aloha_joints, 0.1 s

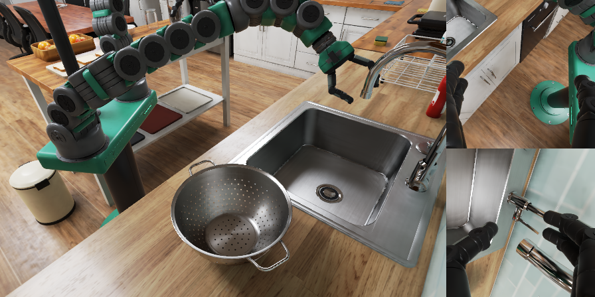R joints 7 21 -12 2 -25 24 27, 959 -186 1117, 67 -37 -65, 70 1 72, 54, tips 0 -36 145, 12 35 146, -12 35 146. L joints -9 -3 22 21 0 30 17, 427 120 1248, 6 -71 -70, -100 -10 1, 126, tips 0 75 145, 12 -74 147, -12 -74 147. Camera 711 -910 1451, -15 78 -61, 99 16 -3
[-0.163, -0.050, 0.382, 0.374, -0.004, 0.526, 0.294, 1.00, 0.000, 0.075, 0.145, 0.012, -0.074, 0.147, -0.012, -0.074, 0.147, 0.123, 0.364, -0.210, 0.036, -0.428, 0.418, 0.476, 0.43, 0.000, -0.036, 0.145, 0.012, 0.035, 0.146, -0.012, 0.035, 0.146]

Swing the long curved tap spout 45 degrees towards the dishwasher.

[-0.163, -0.050, 0.382, 0.374, -0.004, 0.525, 0.294, 1.00, 0.000, 0.075, 0.145, 0.012, -0.074, 0.147, -0.012, -0.074, 0.147, 0.141, 0.315, -0.199, 0.109, -0.360, 0.354, 0.458, 0.43, 0.000, -0.036, 0.145, 0.012, 0.035, 0.146, -0.012, 0.035, 0.146]
